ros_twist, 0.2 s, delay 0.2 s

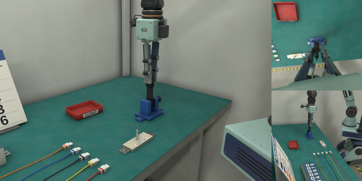R 406 217 143, 0 -1 -100, 62 -79 1, 24. Camera -281 518 361, 88 -32 -34, -34 -94 1

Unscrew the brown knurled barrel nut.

twist: {linear: {x: 0.000, y: 0.000, z: 0.000}, angular: {x: 0.00, y: 0.00, z: 0.00}}
gripper: {position: 0.039}
